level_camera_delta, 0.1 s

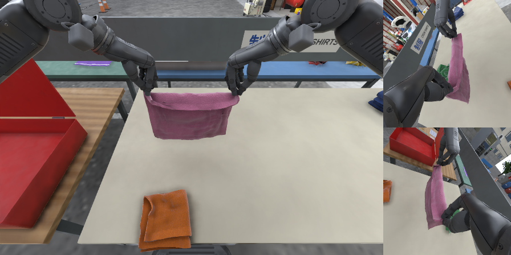R 126 245 354, 0 100 0, -87 0 50, 0, tips 12 39 124, 22 49 125, 8 51 125, -13 47 122, -28 49 109. L -127 245 353, 0 100 -1, -87 -1 -50, 0, tips 13 -50 122, 22 -47 125, 4 -53 127, -13 -47 122, -28 -48 109. Base. Head 0 45. Camera 1356, 0 75 66, 100 0 0

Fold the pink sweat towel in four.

R499499501500500500500t509543474i497476487m497487493r500500500l500500500 L498500500500500500501t509463475i496524486m501515491r500500500l500500500 B490483500
